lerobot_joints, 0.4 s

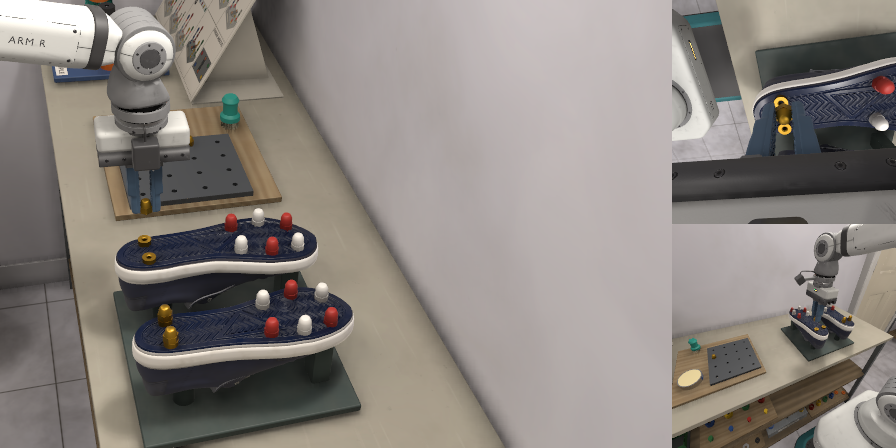R joints -13 -8 115 0 74 -76, 398 75 976, 1 0 -100, 100 -3 1, 15. Torso joints 294. Base. Camera 281 -868 1663, 30 74 -60, 95 -31 10
{"j1.pos": -12.7, "j2.pos": -8.4, "j3.pos": 114.6, "j4.pos": -0.2, "j5.pos": 73.5, "j6.pos": -75.8, "grip.pos": 13, "t1.pos": 294.3, "forward.pos": 0.0, "left.pos": 0.0, "turn_left.pos": 0.0}

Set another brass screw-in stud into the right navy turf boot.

{"j1.pos": -11.1, "j2.pos": -9.1, "j3.pos": 116.2, "j4.pos": -0.1, "j5.pos": 72.6, "j6.pos": -85.4, "grip.pos": 0, "t1.pos": 294.3, "forward.pos": 0.0, "left.pos": 0.0, "turn_left.pos": 0.0}
